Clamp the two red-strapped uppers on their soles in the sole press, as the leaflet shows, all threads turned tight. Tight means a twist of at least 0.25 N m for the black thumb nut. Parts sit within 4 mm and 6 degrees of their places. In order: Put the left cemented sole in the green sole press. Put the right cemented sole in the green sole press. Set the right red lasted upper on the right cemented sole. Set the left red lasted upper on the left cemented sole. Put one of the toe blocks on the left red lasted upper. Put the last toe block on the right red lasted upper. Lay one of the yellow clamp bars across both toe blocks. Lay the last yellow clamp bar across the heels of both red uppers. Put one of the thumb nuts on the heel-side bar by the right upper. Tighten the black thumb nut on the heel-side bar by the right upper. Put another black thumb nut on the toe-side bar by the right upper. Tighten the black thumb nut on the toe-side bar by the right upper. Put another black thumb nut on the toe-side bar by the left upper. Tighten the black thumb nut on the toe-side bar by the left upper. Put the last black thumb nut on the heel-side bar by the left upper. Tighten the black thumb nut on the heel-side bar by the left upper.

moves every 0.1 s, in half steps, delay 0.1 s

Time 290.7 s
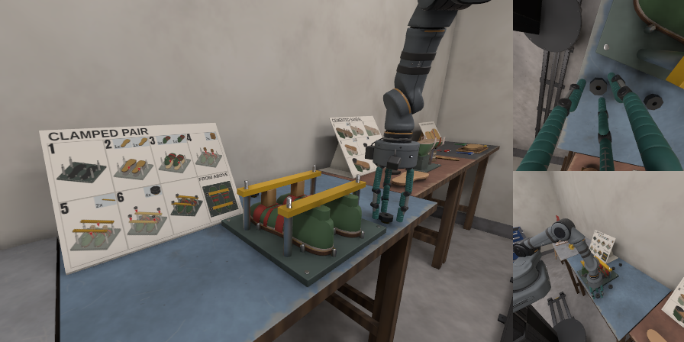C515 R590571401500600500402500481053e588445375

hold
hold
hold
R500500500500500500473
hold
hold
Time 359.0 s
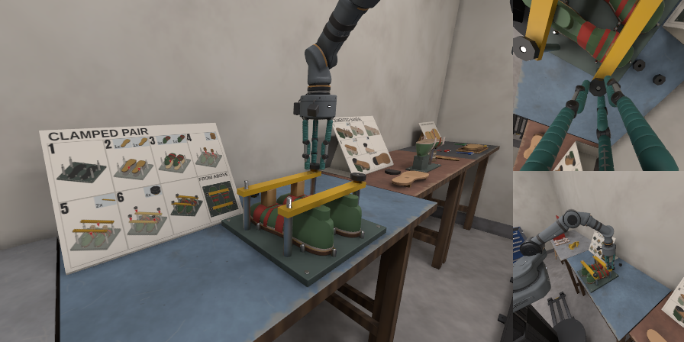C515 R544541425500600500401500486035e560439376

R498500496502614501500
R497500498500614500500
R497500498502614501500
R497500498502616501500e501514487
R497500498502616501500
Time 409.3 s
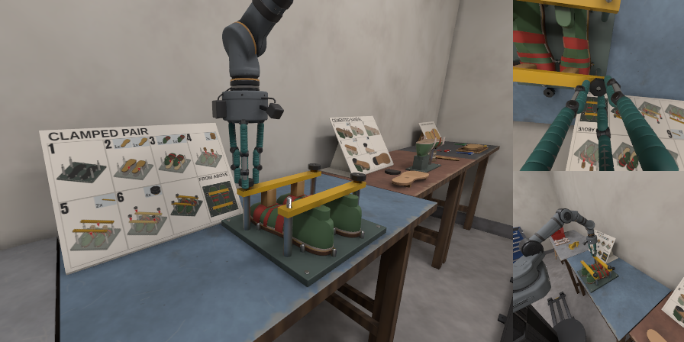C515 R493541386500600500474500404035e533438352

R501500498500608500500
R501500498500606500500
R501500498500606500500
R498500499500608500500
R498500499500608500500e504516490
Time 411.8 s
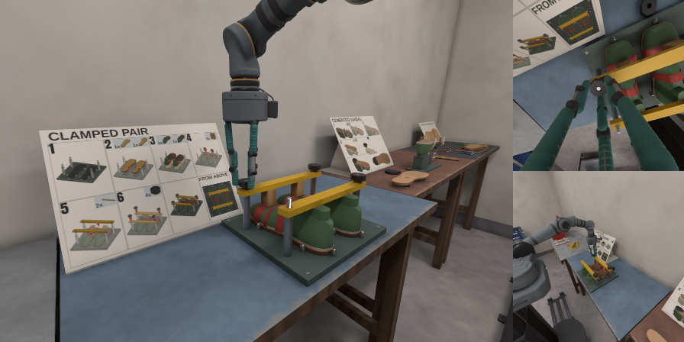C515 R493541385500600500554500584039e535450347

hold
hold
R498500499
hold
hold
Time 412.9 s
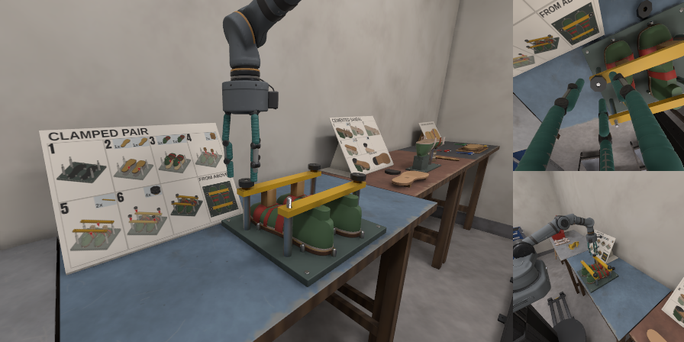C515 R493533386499600500548500588062e536444347

R509486531499408497500
R511500535498394499500
R510504537500392500500e503494530
R511502535500392500500e504498528
R512504533500392500500e503498530
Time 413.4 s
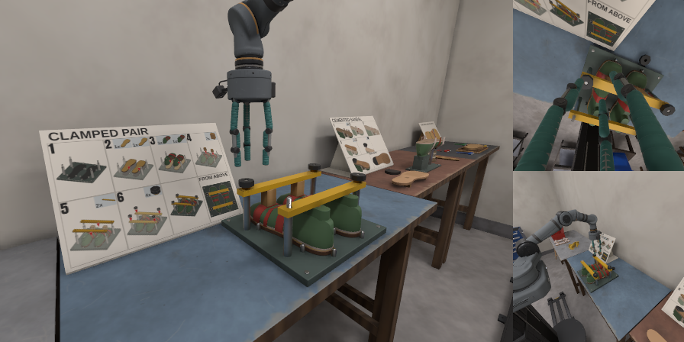C515 R496530395500600500461500592062e536441355

R511506535500394500500e503498530
R510508537500394500500
R511510535498392499500
R511510535498392499500
R511510535499394502500
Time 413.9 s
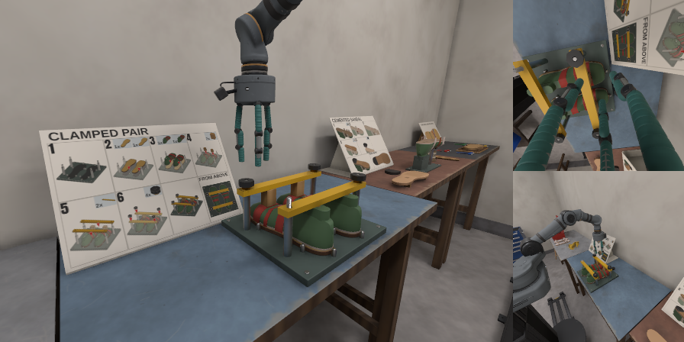C515 R499532404501600500401501514062e537440364

R511510535499394502500
R511512535500392500500
R510514537500392500500e507506530
R511514535500394500500e505508534
R511516535500394500500e505512534
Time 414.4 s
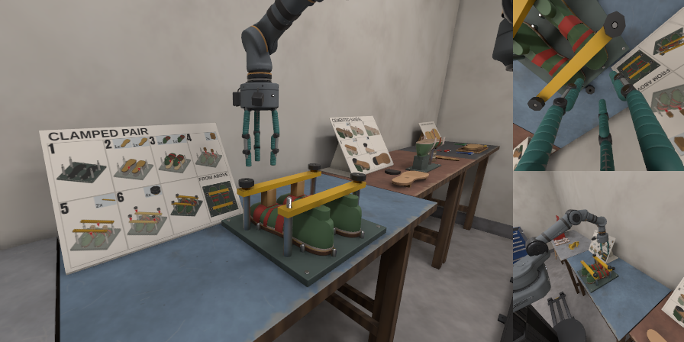C515 R503535414500600500436500423062e539440373

R511518535500392500500
R511520535500392500500
R511522535500392500500
R511524535500394500500
R511528535498394499500
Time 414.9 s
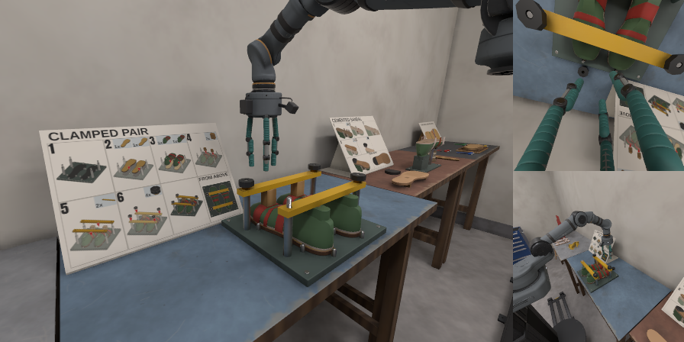C515 R506541424500600500532500405062e541444383

R510530537500392500500
R510538537499392502500
R511544535499396502500
R511556532500404500500
R508564526502418501500
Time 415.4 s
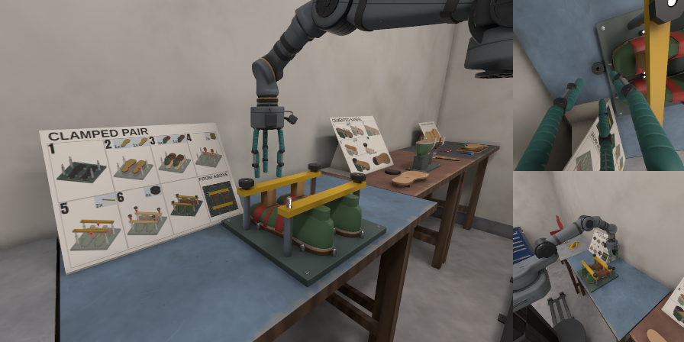C515 R509551433501600500597499475062e543454394

R504556517501450503500
R502540508501478503500
R499520502
R499506502
R499500502500500500500
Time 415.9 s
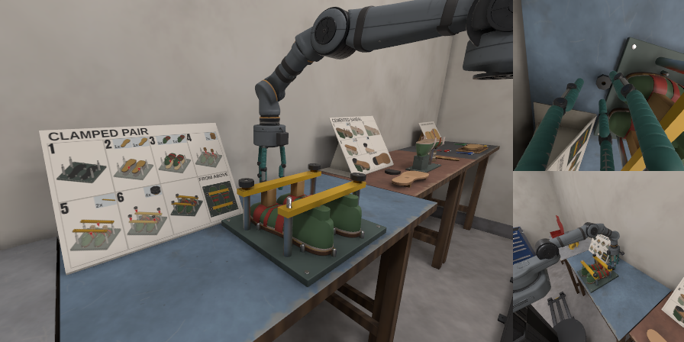C515 R510562436500600500600500509062e544461397

hold
hold
hold
hold
R498512499
R498526499
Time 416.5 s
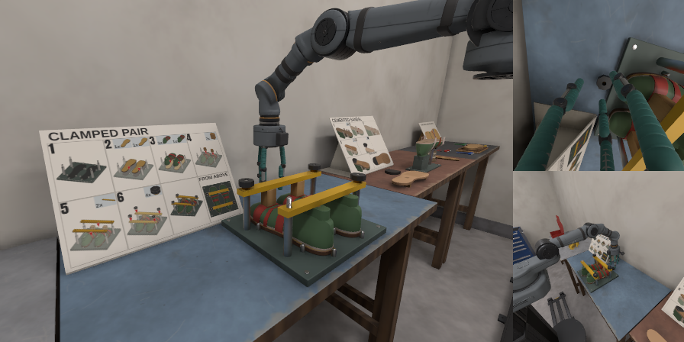C515 R510562436500600500600500509062e544462397

R500536500
R499538502
R500532500
R500522500
R500512500
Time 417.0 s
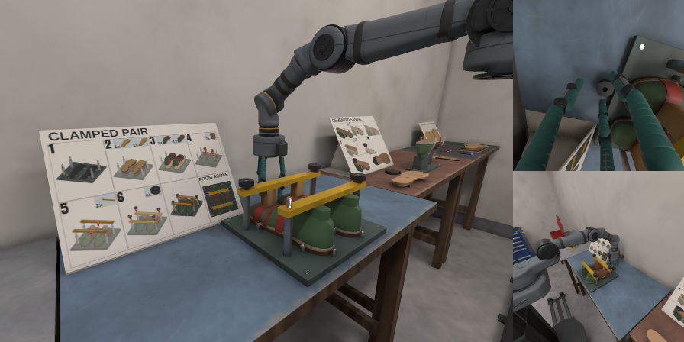C515 R510571436500600500600500509062e544470397

hold
hold
hold
R500500500501500498471
hold
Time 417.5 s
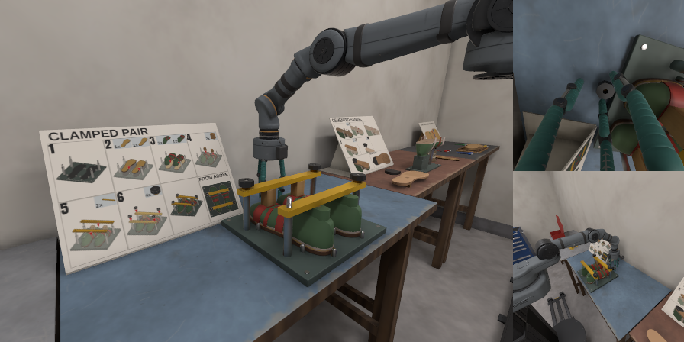C515 R510572436500600500600500508062e544470397

hold
hold
hold
hold
hold
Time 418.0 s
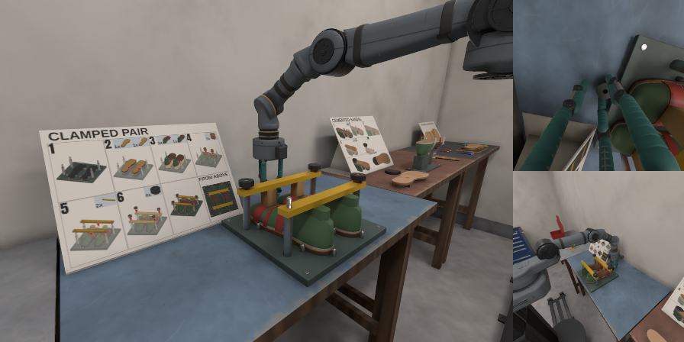C515 R510572436501600500600499509041e543470397

hold
hold
hold
R499490502e496492495
R499474502e497476493
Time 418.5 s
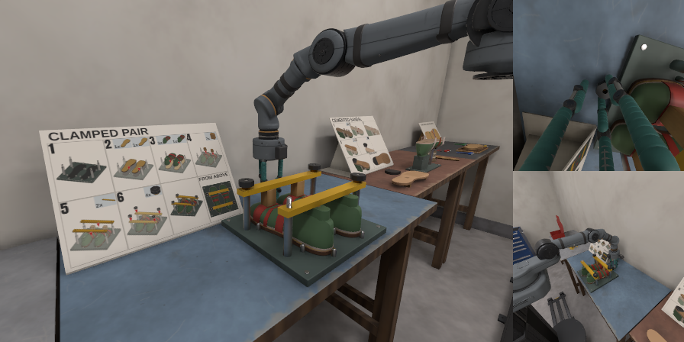C515 R510572436501600500600499509041e543470397

R499450497e499454494
R501428494500498500500e500432493
R502410482500496500500e499414483
R502402462498492499500e500402465
R502410436499486497500e499396452
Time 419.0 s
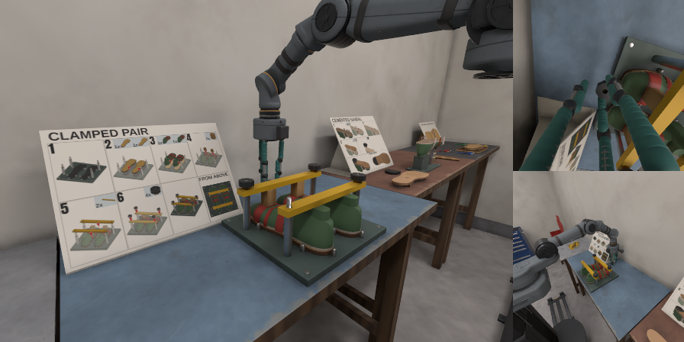C515 R510552433499600501599501512041e543449392

R504420418499482497500e499402441
R504434406497480498500
R503446399497478498500
R504456394498476496500
R505464393498476496500
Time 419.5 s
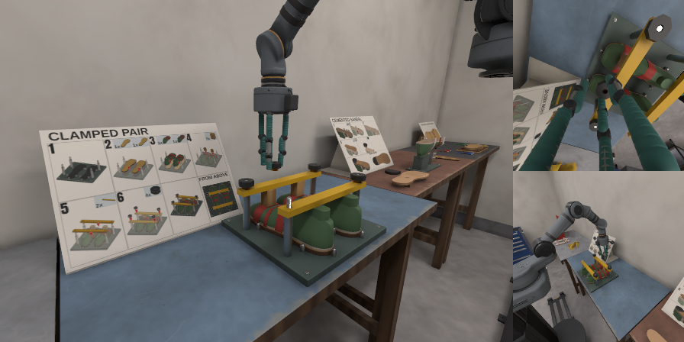C515 R510534408499600501595500531041e544425373

R504470390497476498500
R503474387497476498500
R502478386498476499500
R502482386498474499500
R504486390499476497500
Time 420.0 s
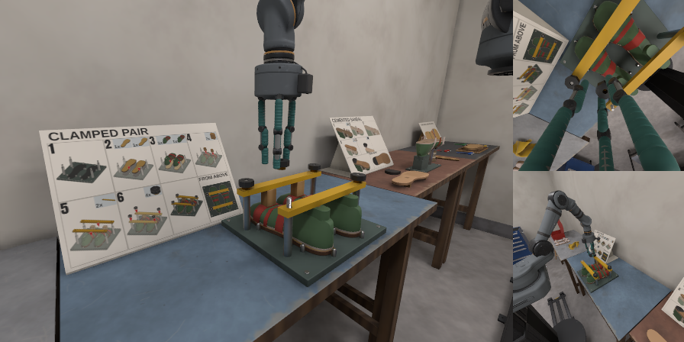C515 R511528378499600501586500552041e546413353

R503490399499478497500
R504494418498482499500
R503496441498486499500
R502498466498492499500
R499500486
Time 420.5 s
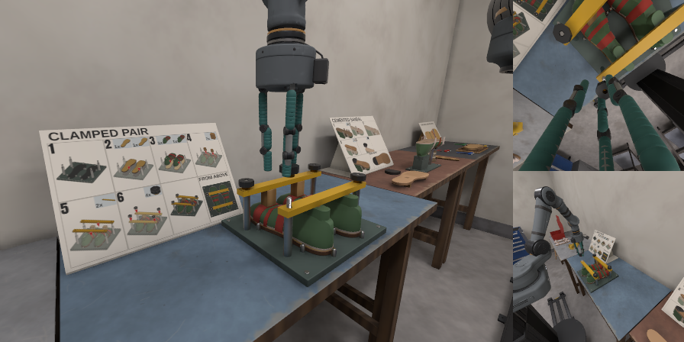C515 R511526358500600501577499564041e547408340

hold
hold
hold
hold
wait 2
R501514506497500501500
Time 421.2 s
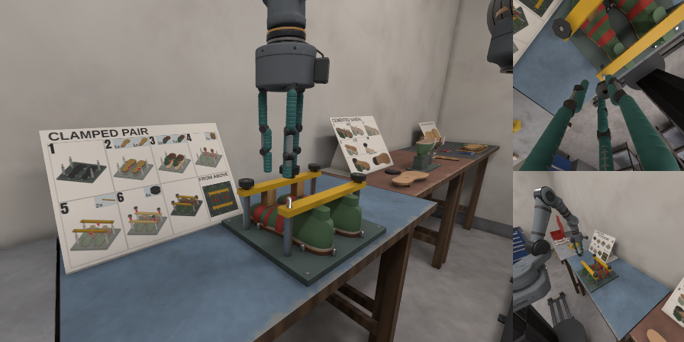C515 R511526358500600500577500564041e547408340

R502530508
R502538508
R501536506
R502526501
R502516501
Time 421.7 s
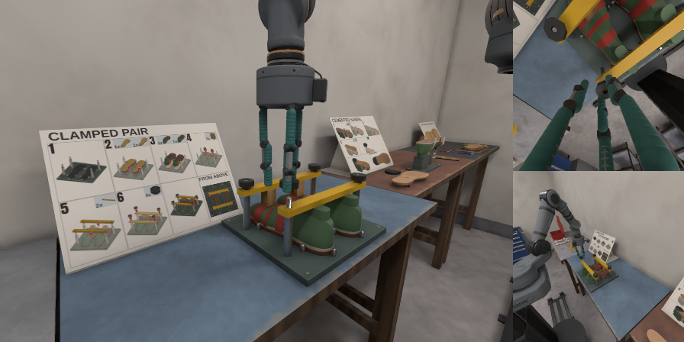C515 R512535359500600499577501564041e542413344

R500512500
R500512500
R500512500
R500510500
R500506500
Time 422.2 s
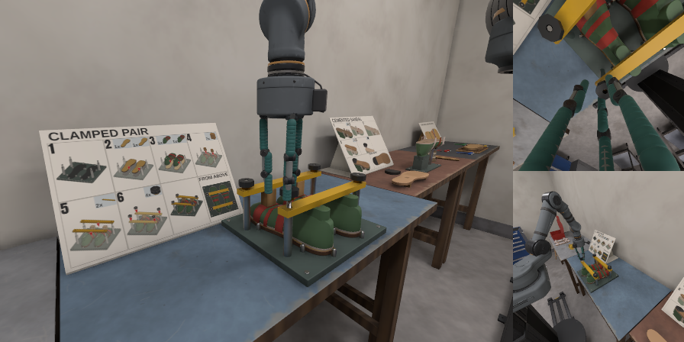C515 R512538359500600499577501564041e540414345

hold
hold
R500508500
R500514500
R500512500
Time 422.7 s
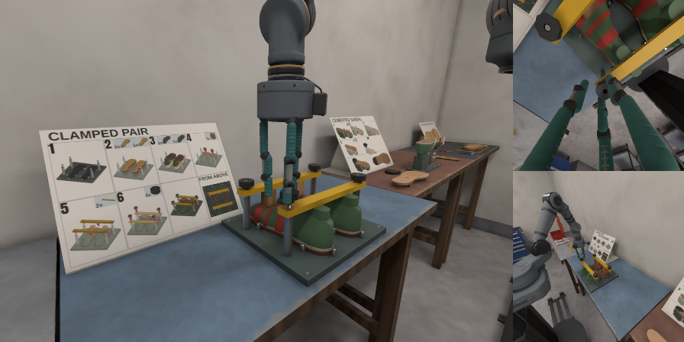C515 R512540359500600499577501564041e539416346

hold
hold
R500502500500500500511
hold
hold
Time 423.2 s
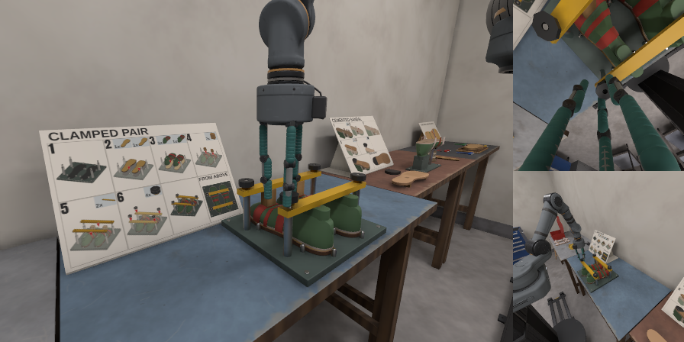C515 R512540359500600499577500564048e539416346

hold
R503500499
R508500498
R515500495
R516500493
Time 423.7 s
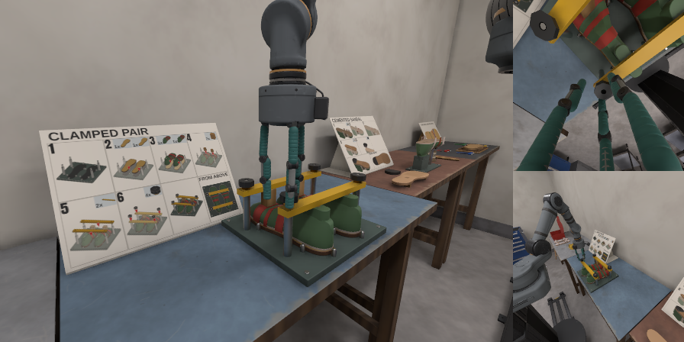C515 R514540359500600499577500564052e539415346

R510500495
R507500497
hold
hold
R500500500500500500476
hold
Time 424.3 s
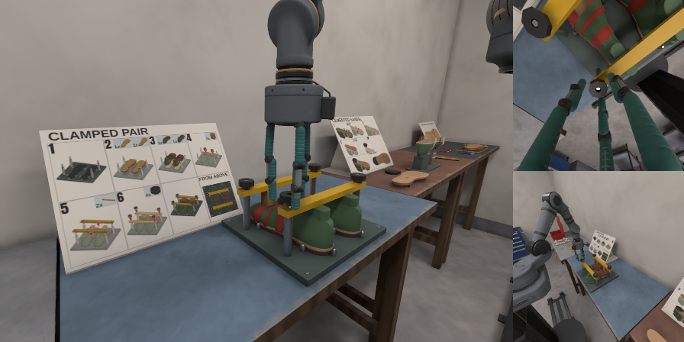C515 R515540358500600499577501564052e540415345

hold
hold
hold
hold
hold
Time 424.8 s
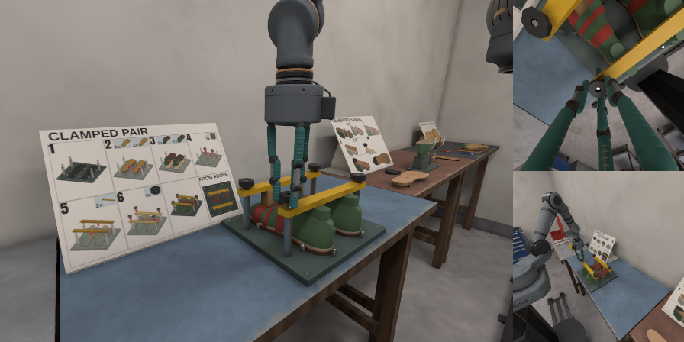C515 R515540358500600499577501564035e540415345

hold
R500500500500508500500
R500500500501550498504e499504486
R500500500501594498500
R500500500500614500500
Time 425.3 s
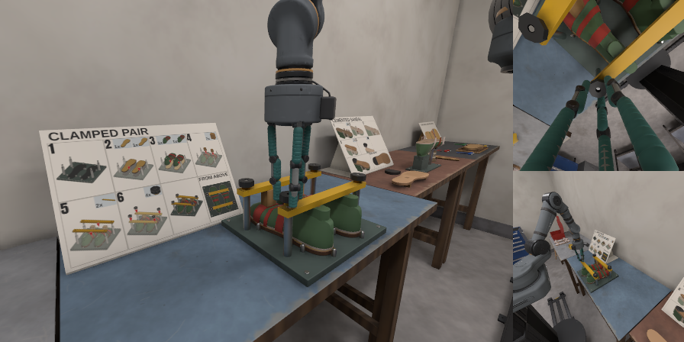C515 R515540358500600500591500542034e540415344

R499500502500618500500
R499500502500618500500
R499500502500618500500
R499500502500620500500
R501500503500620500500
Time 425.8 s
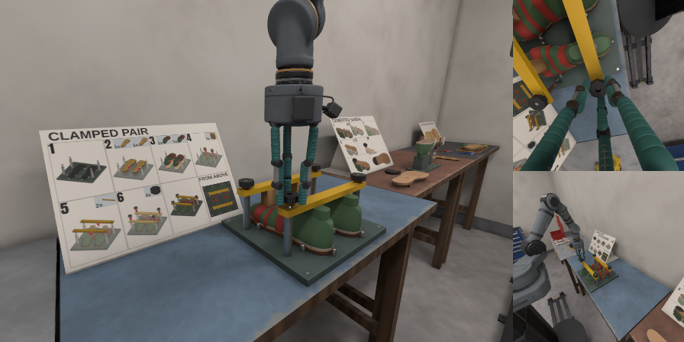C515 R515540358500600500578500437034e541416341

R501500503500618500500
R502500501500618500500e504510486
R502500501500618500500
R502500501500618500500
R502500501500618500500
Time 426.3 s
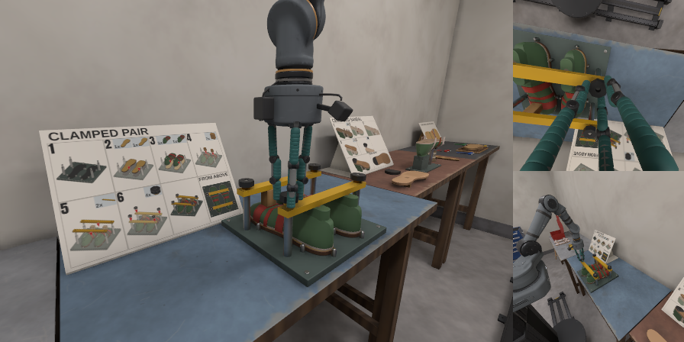C515 R515541358500600500477500403034e542418338

R502500501500618500500
R502500501500618500500
R502500501500618500500
R502500501500618500500
R502500501500618500500
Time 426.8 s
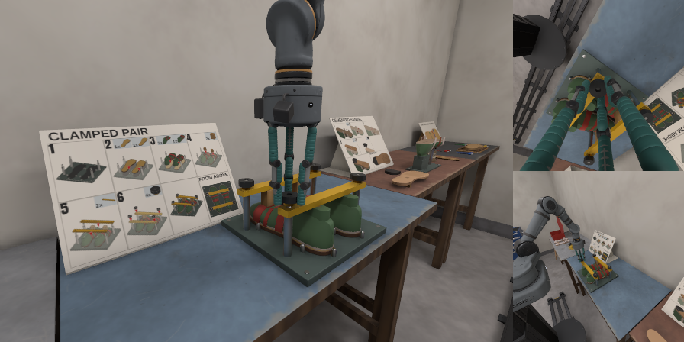C515 R515541358500600500402500478034e542419336

R502500501500618500500
R502500501500618500500e509508489
R500500500500620500500
R500500500500618500500
R500500500500618500500
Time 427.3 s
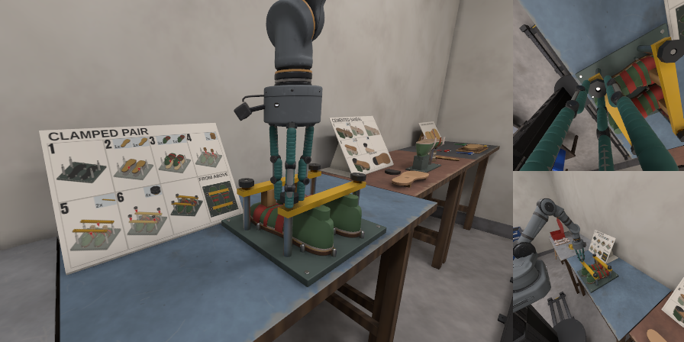C515 R515541358500600500438500579034e544421334

R500500500502610501500
R500500500502568501500
R500500500500524500500
hold
hold
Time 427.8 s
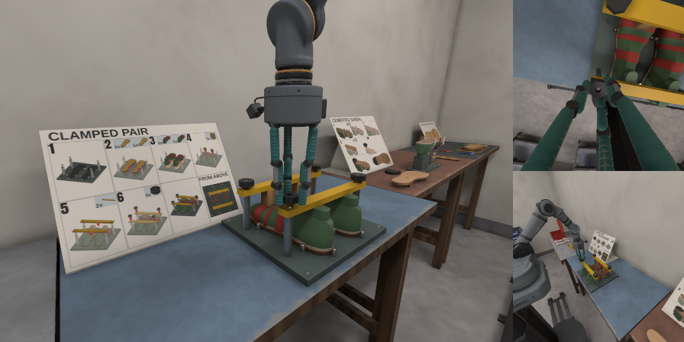C515 R515541358500600500497500600034e544422333

R500500500500500500511
hold
hold
hold
R500500500500492500500
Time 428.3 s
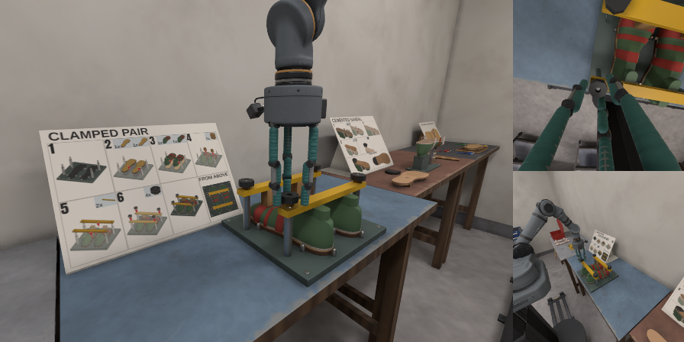C515 R515541358500600500497500600046e544422334

R500500500500452500500
R500500500500408500500
R500500500500388500500
R500500500500384500500e499496502
R500500500500386500500
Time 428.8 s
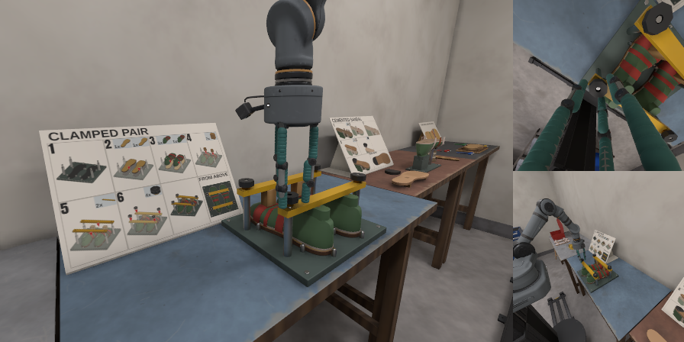C515 R515541358500600500435500576046e544421334

R500500500500386500500
R500500500500384500500
R499500502498384499500
R500500500498386499500
R500500500498386499500
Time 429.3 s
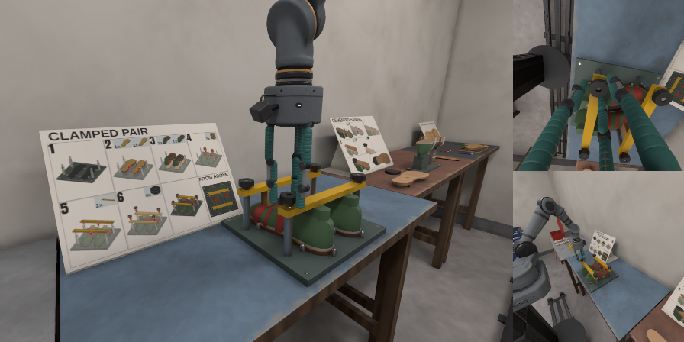C515 R515541358500600500403500477046e542419337

R500500500500386500500
R500500500499384502500e499498506
R500500500498384499500
R501500498500386500500
R500500500500386500500
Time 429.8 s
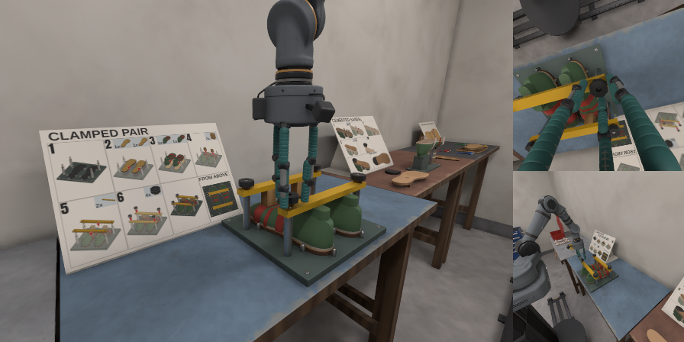C515 R515541358500600500476500403046e541418338

R500498500500386500500
R500500500500386500500
R500500500500384500500
R500500500498384499500
R500500500498386499500
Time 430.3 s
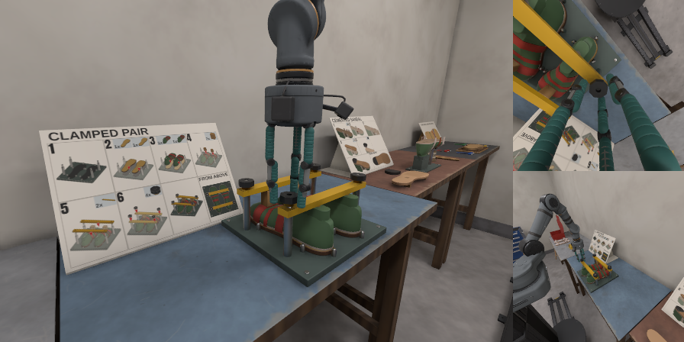C515 R515540358500600500575500434046e540416342

R500500500500386500500
R500500500500386500500e501498503
R500500500500386500500
R500498500500392500500
R499500502500434500500
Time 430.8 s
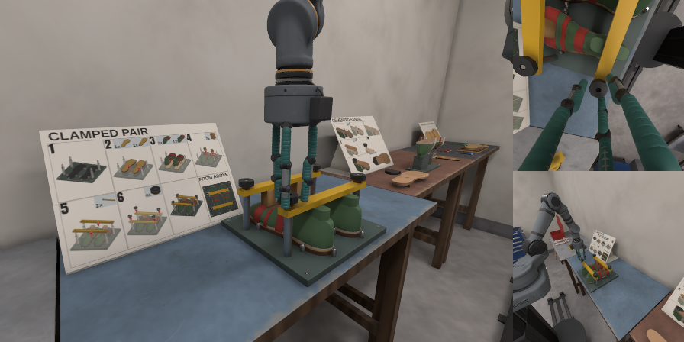C515 R515540358500600500594500535046e540415344

R499500502500478500500
R501500498
R501500498500500500500
hold
R500500500500500500482
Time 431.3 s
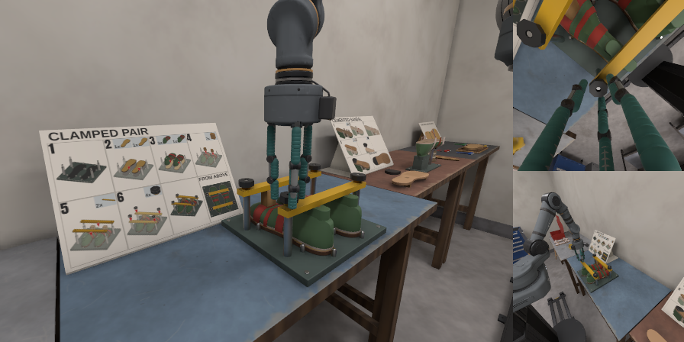C515 R515540358500600500585500553046e540415344

R500500500
hold
hold
hold
hold
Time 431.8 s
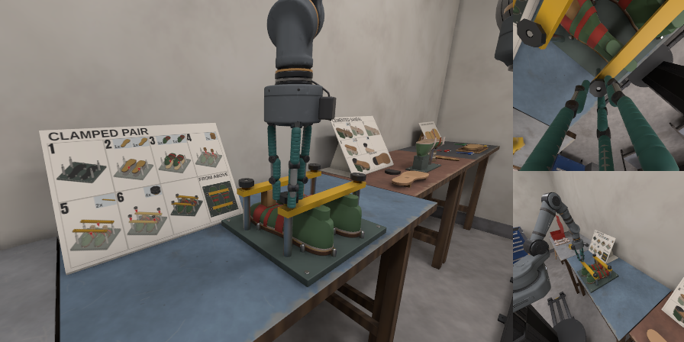C515 R515540358500600500585500553035e540415344

hold
hold
R502500501500508500500
R502500501500550500500
R502500501500592500504
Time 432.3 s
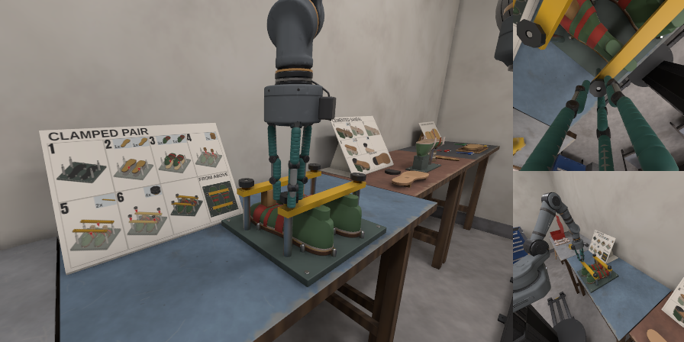C515 R515540358500600500588500547035e540415343

R502500501500612500500
R502500501500616500500
R502500501500616500500
R502500501500614500500
R502500501500614500500
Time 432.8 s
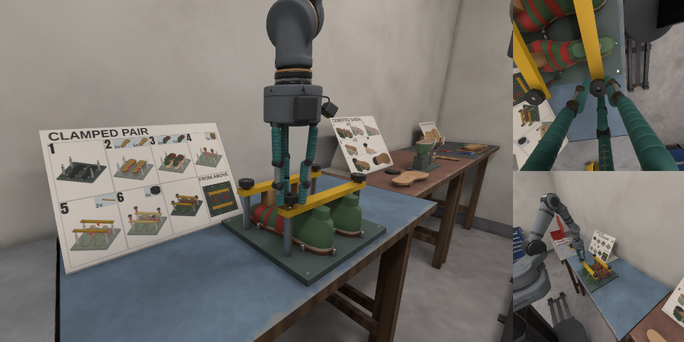C515 R515540358500600500584500446035e540416341

R502500501500616500500e507508485
R502500501500616500500
R502500501500616500500
R500500500500616500500
R500500500502614501500
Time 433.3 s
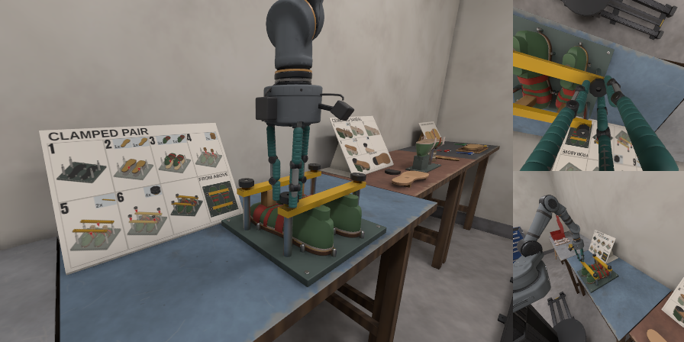C515 R515541358500600500491500400035e542418339

R500500500500614500500
R500500500500614500500
R500500500502616501500
R500500500500616500500
R500500500500614500500
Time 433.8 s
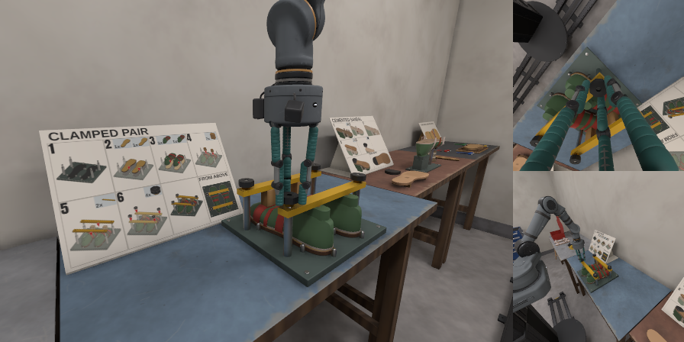C515 R515541358500600500407500462035e543419337

R500500500500614500500
R500500500500616500500e507508488
R500500500501616498500
R500500500500614500500
R499500502500614500500
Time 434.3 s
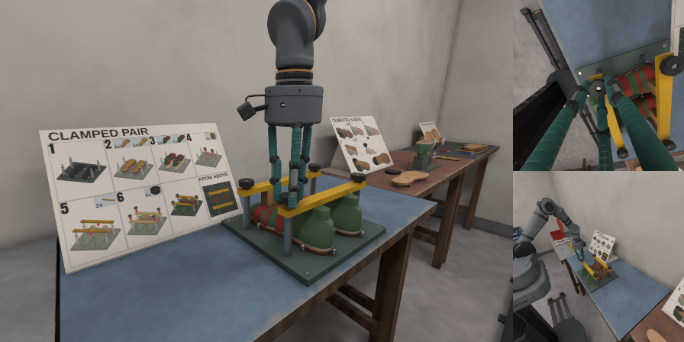C515 R515541358500600500424500564035e544421335

R499500502501616498500
R499500502500608500500
R499500502500566500500
R501500503500524500500
R501500503500504500500
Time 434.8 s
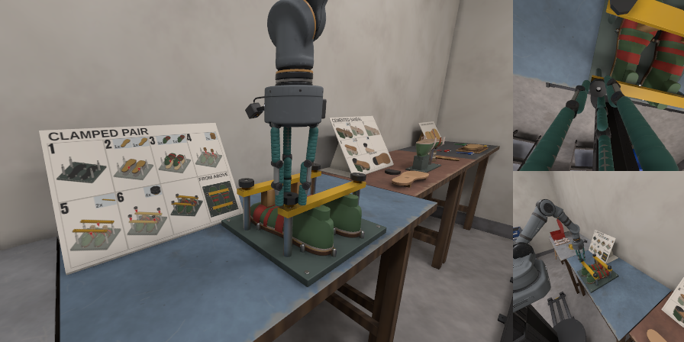C515 R515541358500600500497500600035e545422333

hold
R501500503500498500511
hold
hold
hold
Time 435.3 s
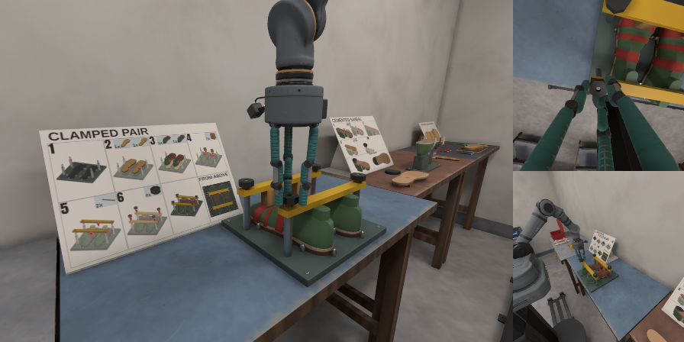C515 R515541358500600500497500600043e545422334

R499500497500492500500
R499500497500452500500
R500500500500408500500
R500500500500388500500e499496502
R500500500500386500500
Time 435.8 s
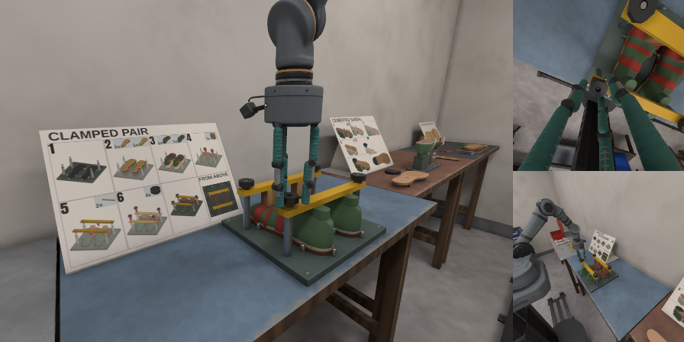C515 R515541358500600500453500588046e544421334

R501500498500386500500
R500500500500384500500
R499500502500384500500
R500500500500386500500
R501500498500386500500
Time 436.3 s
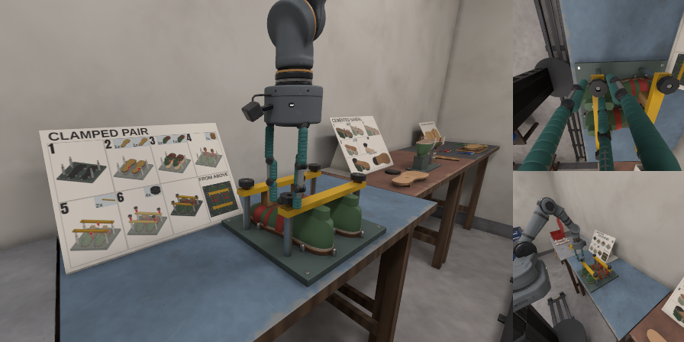C515 R515541358500600500400500499046e543419336

R501500498500384500500
R499500502500384500500e496500507
R499500502498386499500
R500498500500386500500
R500500500500386500500
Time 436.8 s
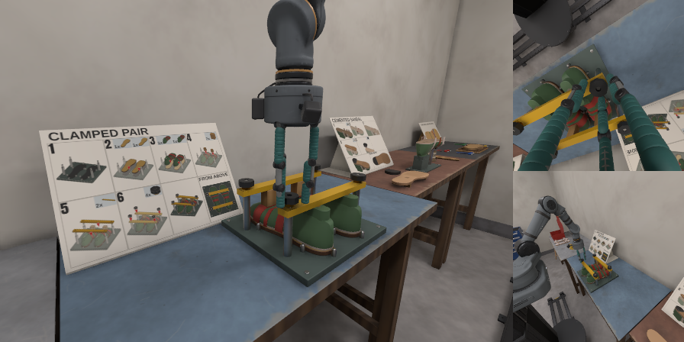C515 R515541358500600500455500411046e542418338

R500500500500386500500
R500500500500386500500
R501500498500384500500
R500500500501384498500
R500500500501386498500e497498505
